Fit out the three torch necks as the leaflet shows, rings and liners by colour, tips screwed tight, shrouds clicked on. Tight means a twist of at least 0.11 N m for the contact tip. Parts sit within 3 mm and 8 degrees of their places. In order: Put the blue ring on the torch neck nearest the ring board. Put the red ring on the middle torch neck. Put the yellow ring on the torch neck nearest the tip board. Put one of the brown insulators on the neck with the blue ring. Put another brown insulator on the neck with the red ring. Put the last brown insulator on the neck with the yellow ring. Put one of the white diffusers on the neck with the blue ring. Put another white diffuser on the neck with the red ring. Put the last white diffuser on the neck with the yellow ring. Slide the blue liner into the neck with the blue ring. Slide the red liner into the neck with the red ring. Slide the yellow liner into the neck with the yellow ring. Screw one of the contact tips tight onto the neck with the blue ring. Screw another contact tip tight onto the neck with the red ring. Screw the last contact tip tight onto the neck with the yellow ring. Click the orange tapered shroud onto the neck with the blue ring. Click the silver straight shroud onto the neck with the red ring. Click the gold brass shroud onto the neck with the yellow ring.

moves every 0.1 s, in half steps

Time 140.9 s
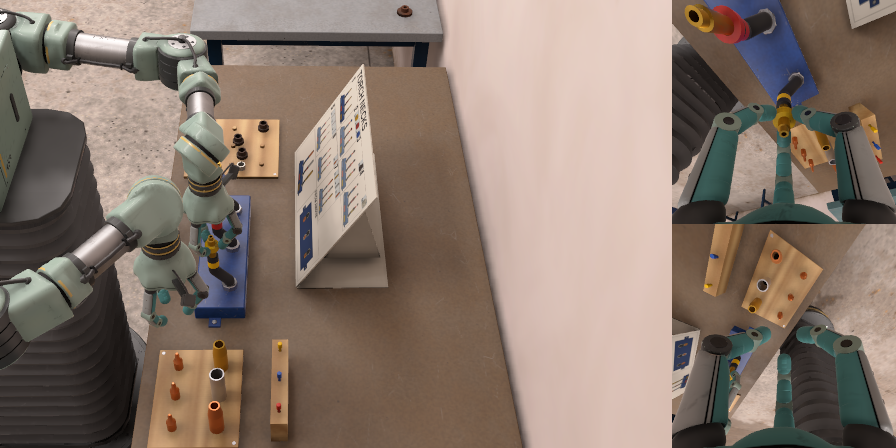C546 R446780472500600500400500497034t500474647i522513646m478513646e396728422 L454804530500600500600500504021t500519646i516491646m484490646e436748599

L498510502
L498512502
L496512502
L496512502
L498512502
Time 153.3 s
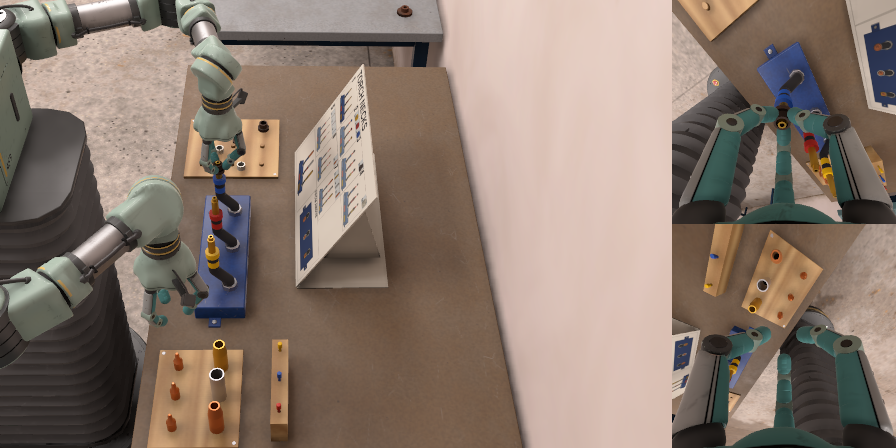C546 R446780472500600500400500497034t500474647i522513646m478513646e396728422 L453800583496600499600504504014t500513646i514492646m486492646e427745647

L498510502
L498510502
L498510502
L498510502
L498512502
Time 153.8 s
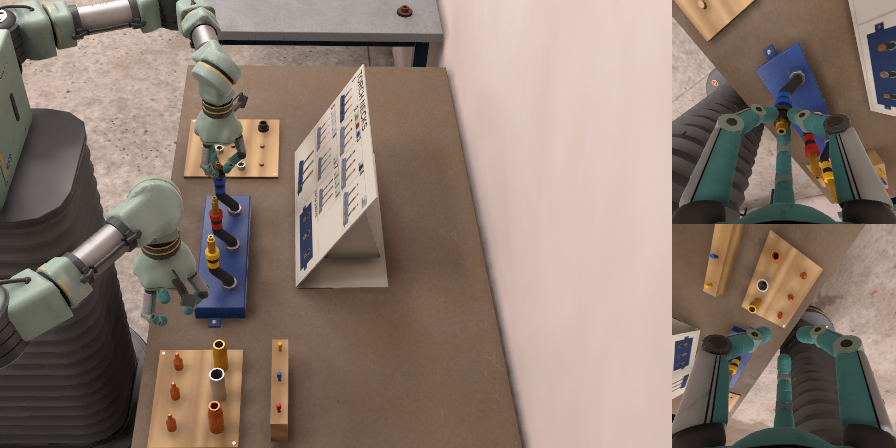C546 R446780472500600500400500497034t500474647i522513646m478513646e396728422 L453803583496600499600504504014t500513646i514492646m486492646e427746648

L498512502
L498510502
L498506502
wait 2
Lt500496498i494503497m506503497
L498498502t500499500i499500500m501500500
Lt500502500i501499500m499499500
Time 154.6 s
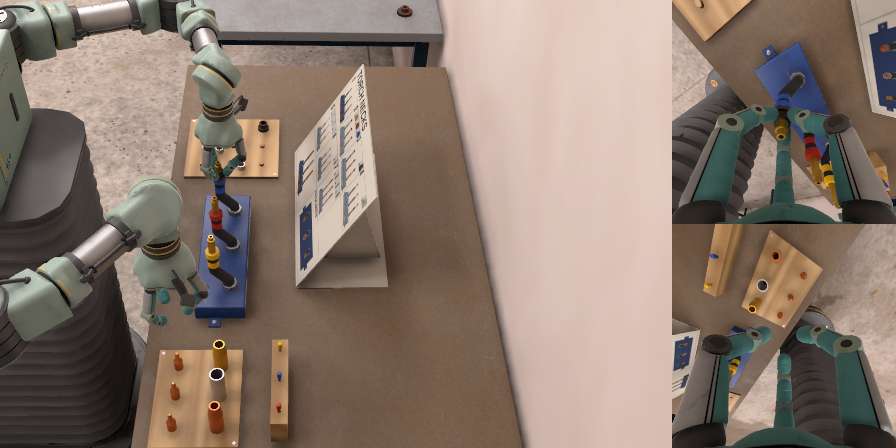C546 R446780472500600500400500497034t500474647i522513646m478513646e396728422 L453804583496600499600504504016t500514646i514491646m485491646e427748648

L496494502t500503500i503499500m498499500
L496482502t500504500i503498500m497498500
L498464502t500507500i505497500m495497500
L498444508500498498500t500506500i504498500m496498500
L497436520500496498500m498499500
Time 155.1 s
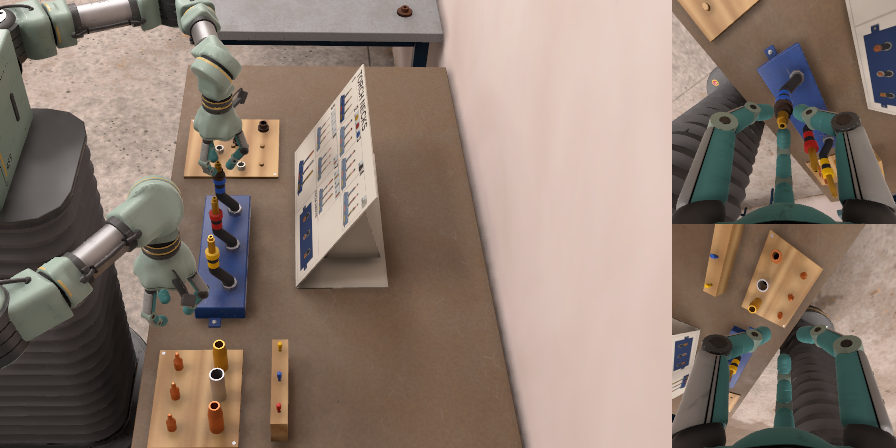C546 R446780472500600500400500497034t500474647i522513646m478513646e396728422 L453800583496600499600504504027t500521646i519489646m481489646e427745648

L498446544500490498500t500502500
L499468570500482500500
L500498596500476500500
L500524614500472500500
L501546620502472498500
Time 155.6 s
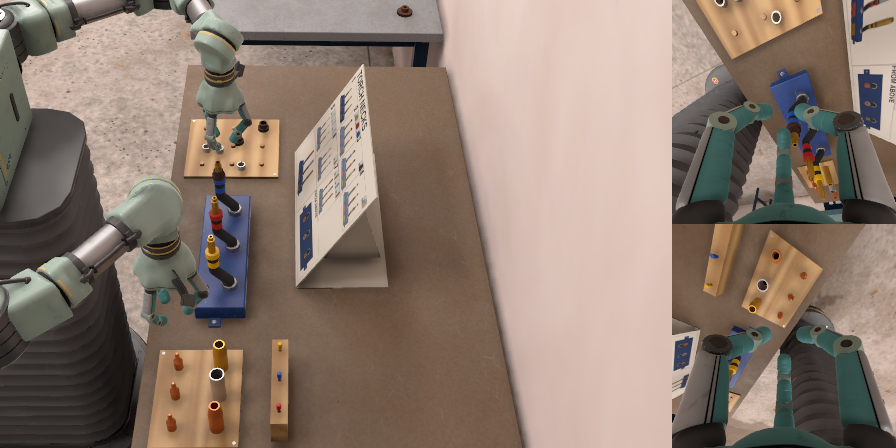C546 R446780472500600500400500497034t500474647i522513646m478513646e396728422 L453796600497600499598503519029t500523646i520488646m480488646e420742659

L502562618502472498500
L502572614502472498500
L500576612502472498500
L500578610502472498500
L500578610502472498500
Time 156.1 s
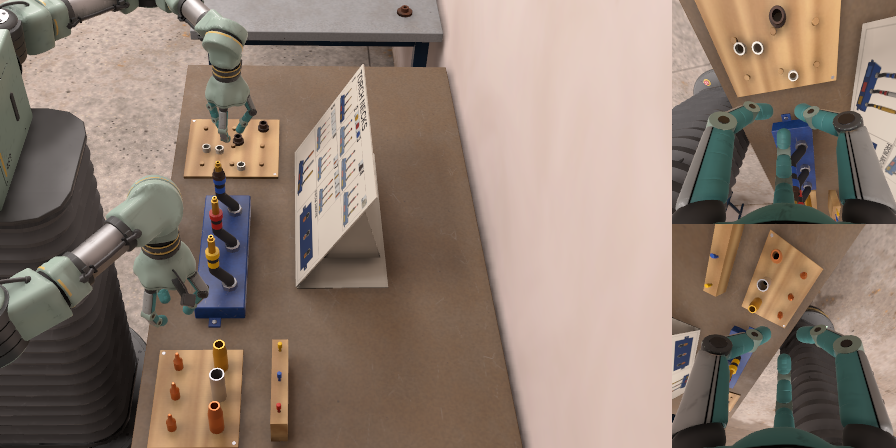C546 R446780472500600500400500497034t500474647i522513646m478513646e396728422 L454812624498600499592502539030t500523646i520488646m480488646e407750674

L500578610500472498500
L502576608500472496500
L502572604502472496500
L500566594502472498500
L499558570502476498500
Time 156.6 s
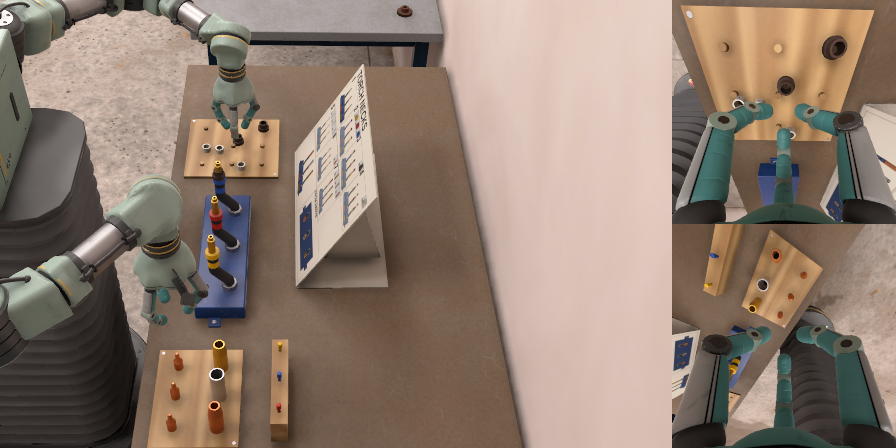C546 R445780472500600500400500497034t500474647i522513646m478513646e396728422 L455827645499600500582501557030t500523646i520488646m480488646e396757682

L498548544500480498500
L497530520
hold
L498502502
hold
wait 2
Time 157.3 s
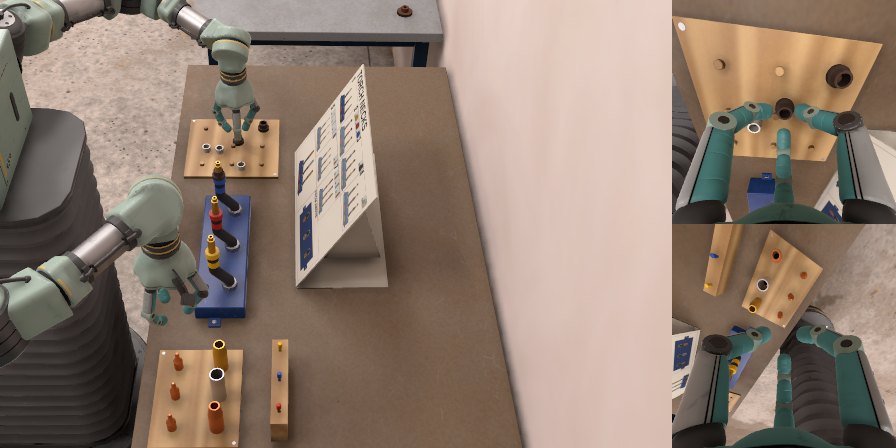C546 R446780472500600500400500497034t500474647i522513646m478513646e396728422 L455833649500600500578500562030t500523646i520488646m480488646e393761683

hold
L498496498
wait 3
L498508498
L498516498
L498524500
L498524500
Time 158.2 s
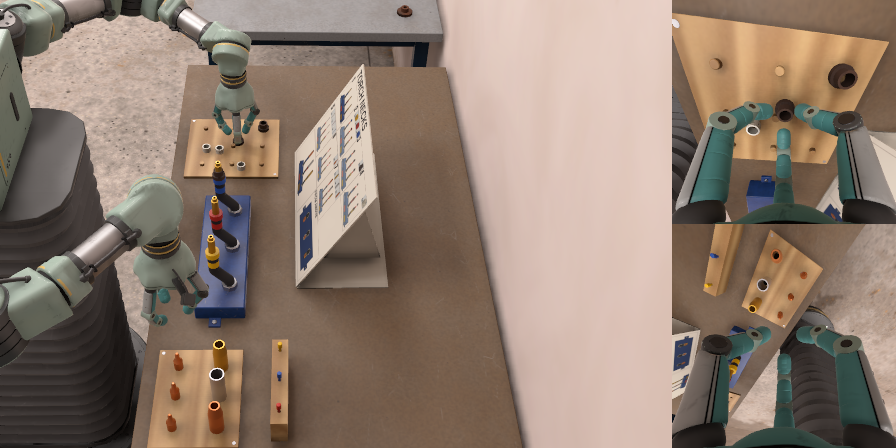C546 R446780472500600500400500497034t500474647i522513646m478513646e396728422 L455835649500600500578500562030t500523646i520488646m480488646e394762683

L498516500
hold
hold
hold
L498498500t500496500i497502500m503502500
Li492505500m504503500
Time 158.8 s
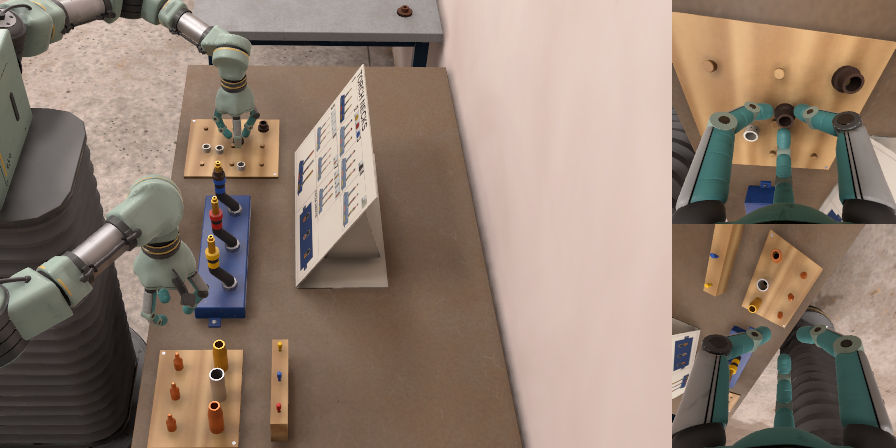C546 R445780472500600500400500497034t500474647i522513646m478513646e396728422 L455838649500600500578500562028t500522646i520489646m481489646e394763682

Lt500496500i495503500
Lt500496500i496502500m504502500
Lt500496500i497502500m504502500
Lt500496500m504502500
Lt500497499i496502498m504502498
Lt500494497i491505495m508505495
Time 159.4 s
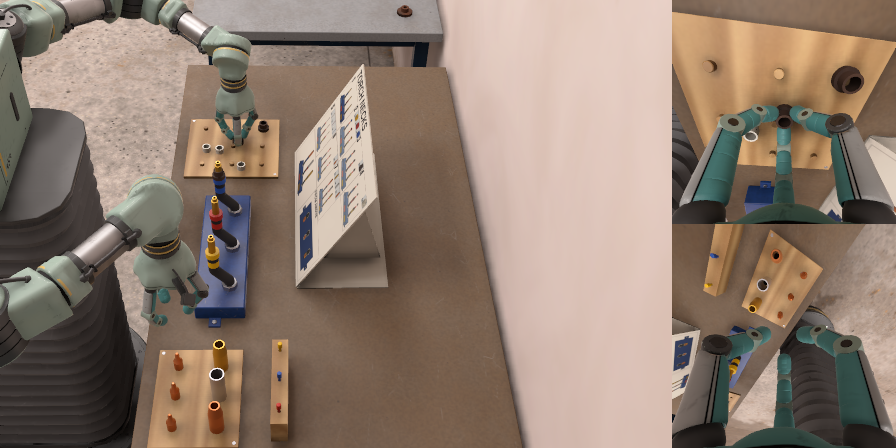C546 R446780472500600500400500497034t500474647i522513646m478513646e396728422 L455838649500600500578500562016t500516647i513492647m486492647e394763682

Lt500491495i488507493m511507493
Li489506494
hold
Lt500493496
hold
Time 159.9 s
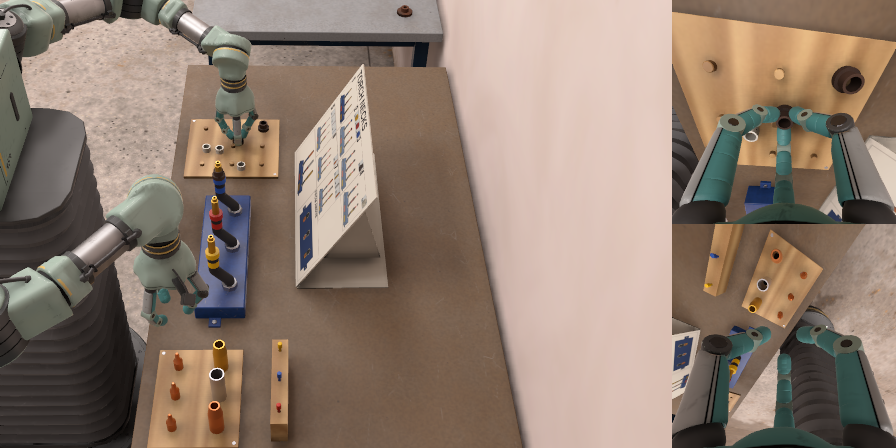C546 R446780472500600500400500497034t500474647i522513646m478513646e396728422 L455838649500600500578500562014t500515646i513493646m486492646e394763682

hold
L498478500
L498458496
L499434478500504500500
L498424454498510500500
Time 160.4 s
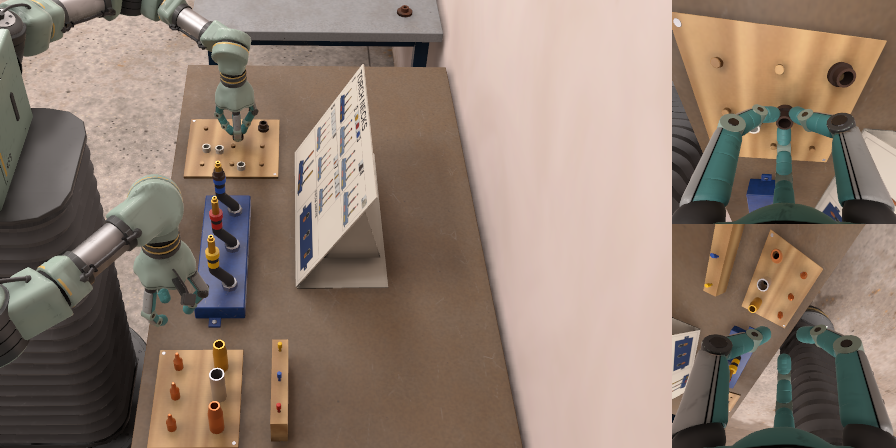C546 R446780472500600500400500497034t500474647i522513646m478513646e396728422 L455834649500600500578500562014t500516645i512493646m486492646e394761683

L497416426496518500500
L498414406494520502500
L496412394494522502500
L496412390494522502500
L496410388494524502500
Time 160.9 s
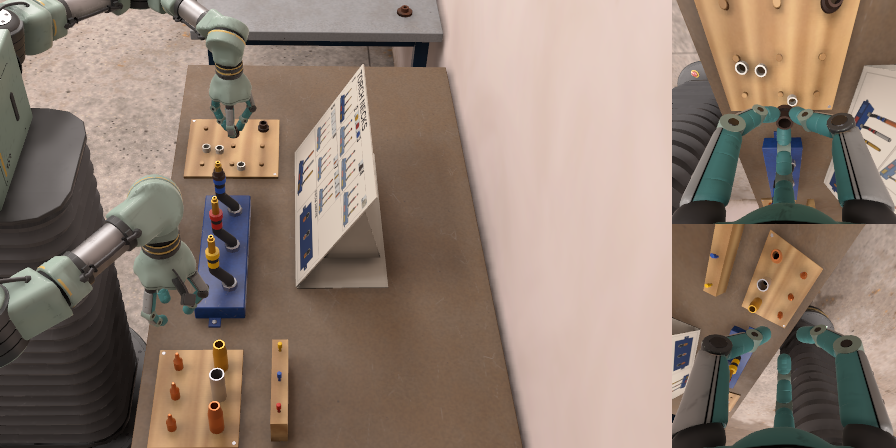C546 R446780472500600500400500497034t500474647i522513646m478513646e396728422 L454815629500600496587502550014t500516645i512493646m486492646e402754678

L496410388494524502500
L494410386494524502500
L494414386494524502500
L494422382492524502500t500493497i489504494
L495434378492522502500
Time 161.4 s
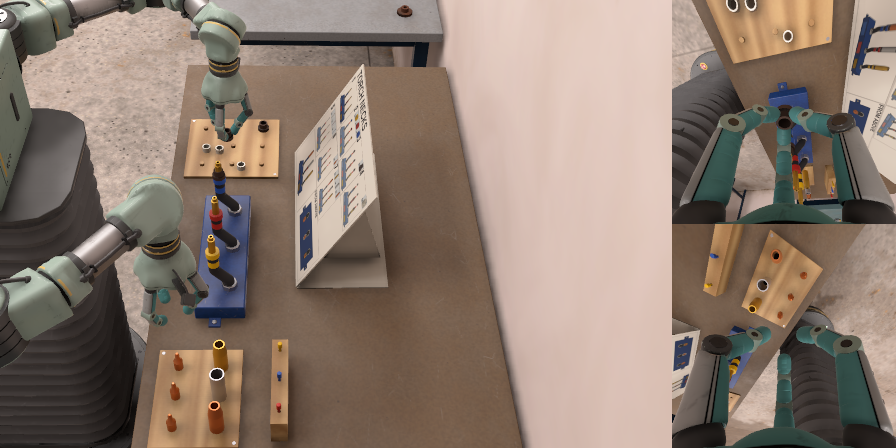C546 R446780472500600500400500497034t500474647i522513646m478513646e396728422 L454799608498600493593505536014t500516645i512493646m486492646e414746667

L495454370492522502500
L495470366494522502500
L495486362494524502500
L495494362494524500500
L497498368492524500500
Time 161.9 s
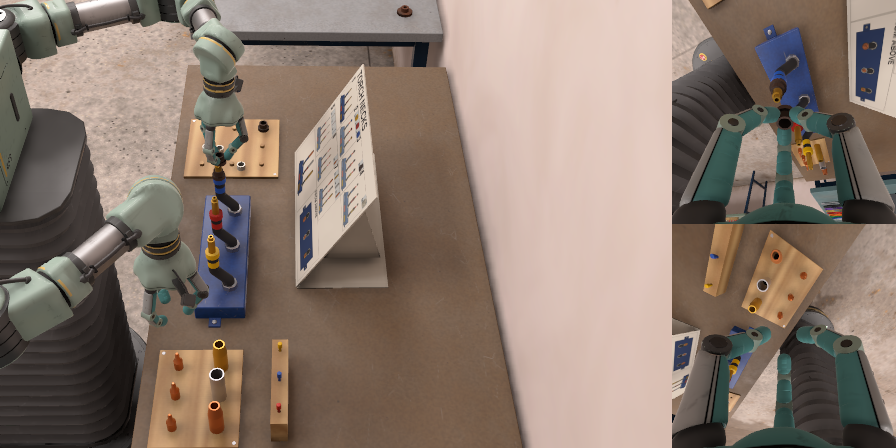C546 R446780472500600500400500497034t500474647i522513646m478513646e396728422 L454791576495599488598507518014t500516646i512493646m486492646e427743646

L497498380492522500500
L496504408492520502500
L494508438494516502500e518518445
L497508468
hold
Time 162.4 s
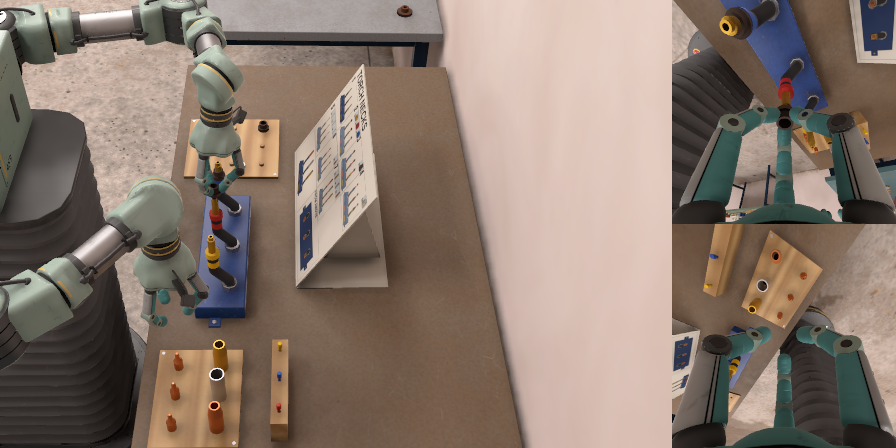C546 R445780472500600500400500497034t500474647i522513646m478513646e396729422 L453792557492599485600509504014t500516646i512493646m486492646e433745631

L498498498
hold
hold
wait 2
L498498506
hold
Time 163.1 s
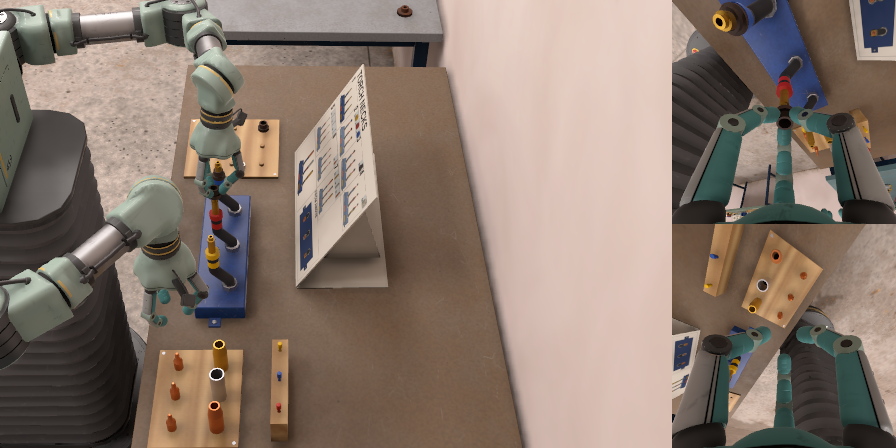C546 R446780472500600500400500497034t500474647i522513646m478513646e396729422 L453792557492599485600509503014t500516646i512493646m486492646e433745631

hold
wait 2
L498500502
L498504502498500502500
L498510504496500504500m512506493
L500512504496500506500
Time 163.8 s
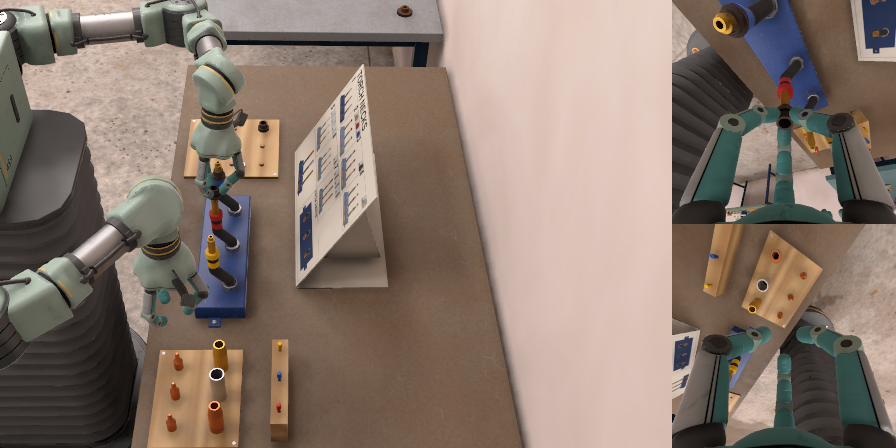C546 R446780472500600500400500497034t500474647i522513646m478513646e396729422 L453793557491598484600509503014t500516646i512493646m486492646e433746632

L500512504496500506500
L500510504
L498508502
L496506502
L496504500
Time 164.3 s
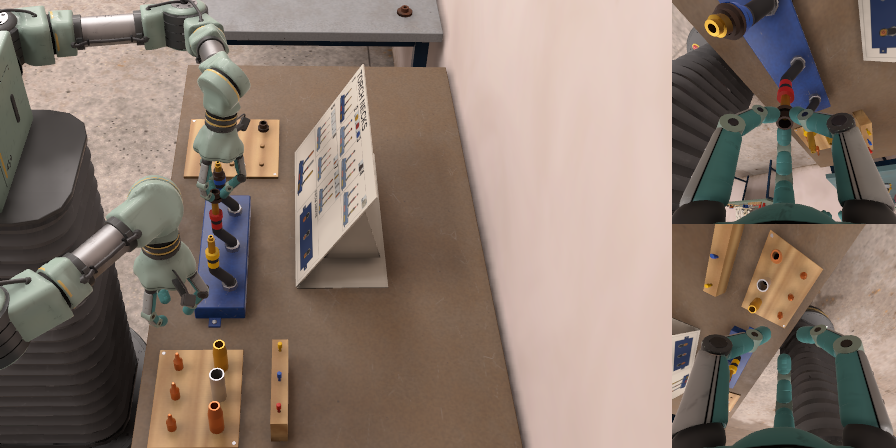C546 R446780472500600500400500497034t500474647i522513646m478513646e396729422 L453796558488598482599512503014t500516646i512493646m486492646e433749632

L496502498502500500500
L496500496506500498500
L494500496514500493500
L494502496520500489500
L494504496523502487500
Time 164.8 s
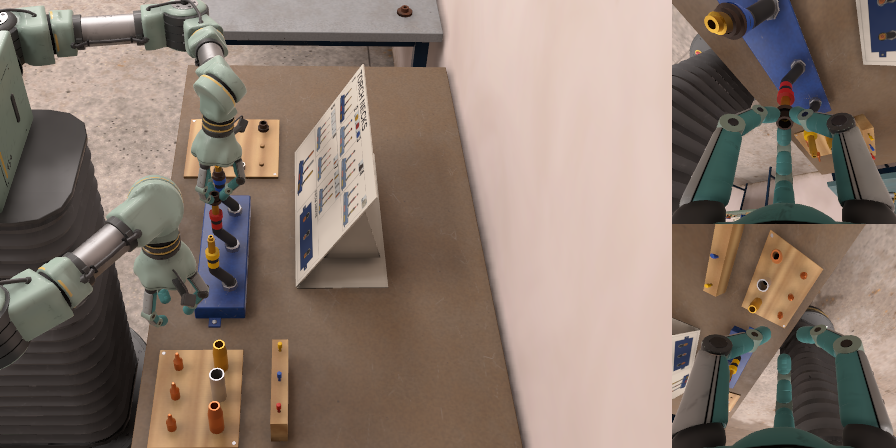C546 R446780472500600500400500497034t500474647i522513646m478513646e396729422 L453797557491599489599509504014t500516646i512493646m486492646e434747629

L494508498518500489500
L496508500512500492500
L496510502
L498510502
L498512502
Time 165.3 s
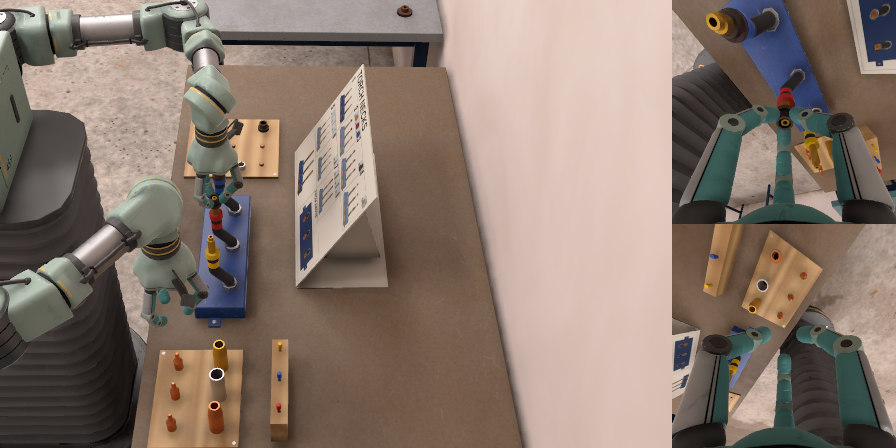C546 R446780472500600500400500497034t500474647i522513646m478513646e396729422 L453799557496600498600504504014t500516646i512493646m486492646e434744625

L498512502
L498510502
L498510502
L498510502
L498510502
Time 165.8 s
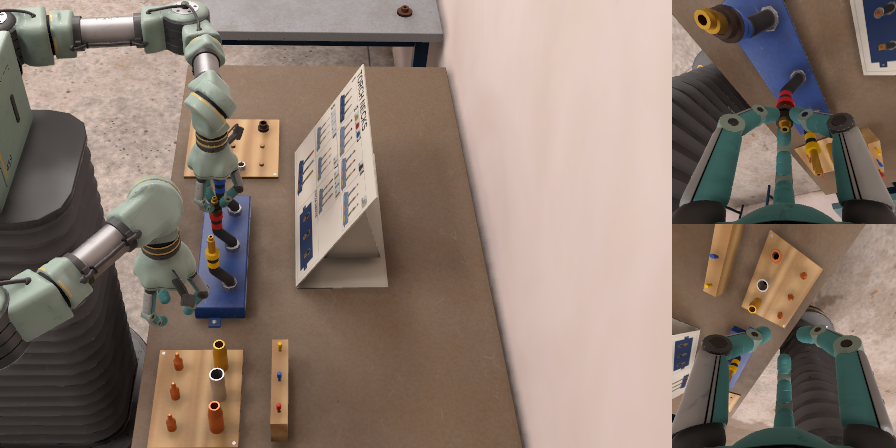C546 R446780472500600500400500497034t500474647i522513646m478513646e396729422 L453802557496600498600504504014t500516646i512493646m486492646e434746625

L498510502
L498512502
L498510502
L498506502
L498502502
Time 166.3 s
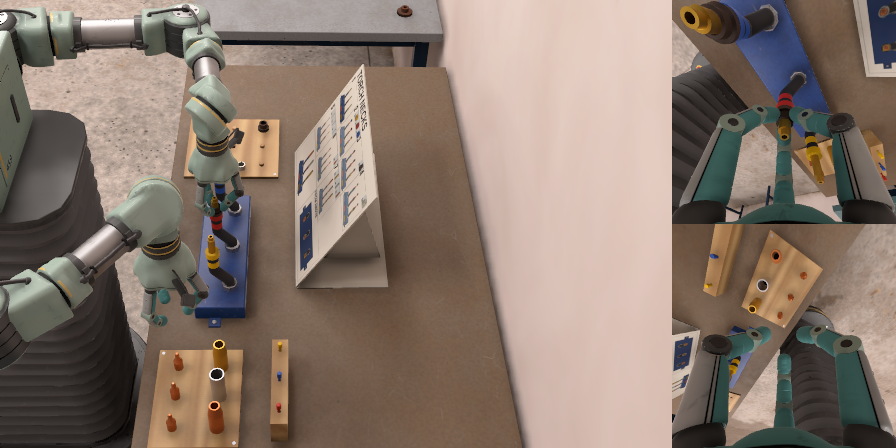C546 R445780472500600500400500497034t500474647i522513646m478513646e396729422 L453804557496600498600504504014t500516646i512493646m486492646e434748625

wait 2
L498500502t500497499i494502498m506504497
L498498502t500501500i500500501m501500500
Lt500502500i501499500m499499500
L498494502t500503500i503499500m498499500
L496480502t500503500i504498500m497498500
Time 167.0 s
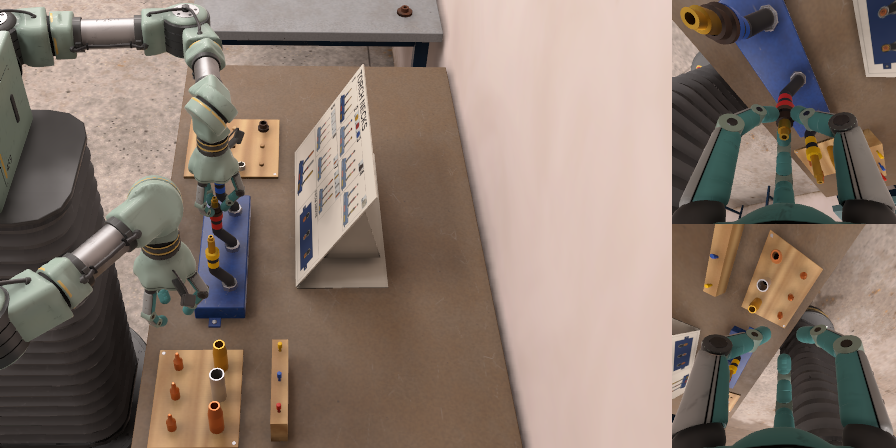C546 R446780472500600500400500497034t500474647i522513646m478513646e396729422 L453804557496600498600504504018t500518646i514492646m485491646e434748625

L498462504t500503500i503498500m497498500
L498444510i504498500
L501436524t500502500i503498500m498499500
L504446550t500502501
L509464578i502499501
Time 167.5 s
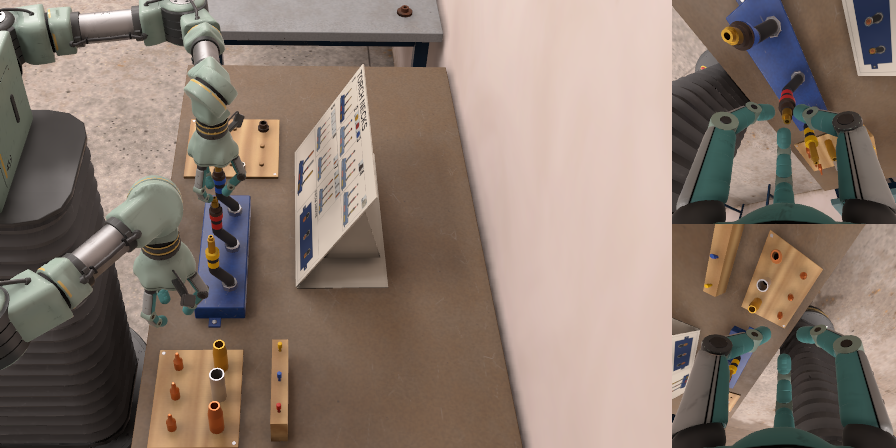C546 R446780472500600500400500497034t500474647i522513646m478513646e396729422 L453796559496600498600504504026t500521646i518490646m482489646e434741628

L514482607i501499501m499499501
L515492625502500500500t500501500
L517496635502500498500
L517500639e454500598
L517510637e452510592
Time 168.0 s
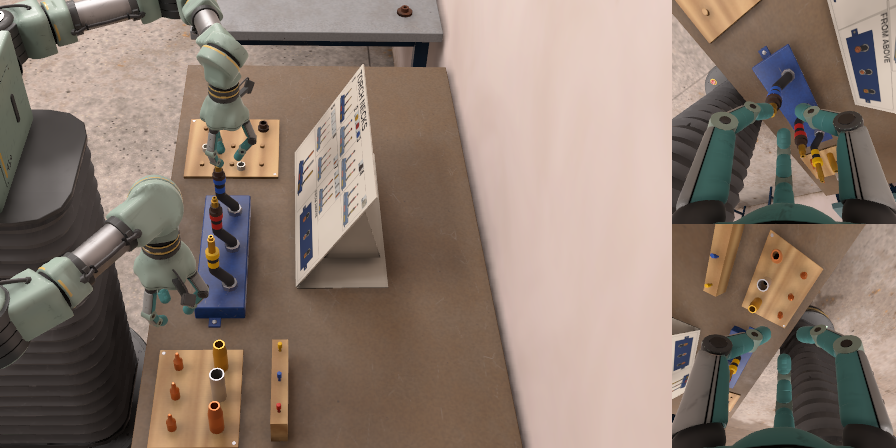C546 R446780472500600500400500497034t500474647i522513646m478513646e396729422 L457793585497600498600503504030t500523647i520489647m480488647e426738648

L517522635
L517538631502500498500
L517552627
L515560625
L515564623
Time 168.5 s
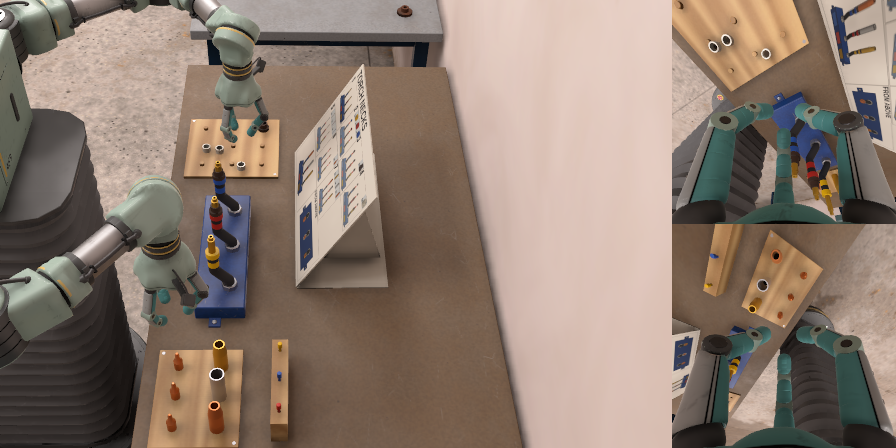C546 R446780472500600500400500497034t500474647i522513646m478513646e396729422 L461801612498600499600502504030t500523647i520489647m480488647e415743665

L515566621
L515566621502500498500
L516566619
L516566619
L516566619
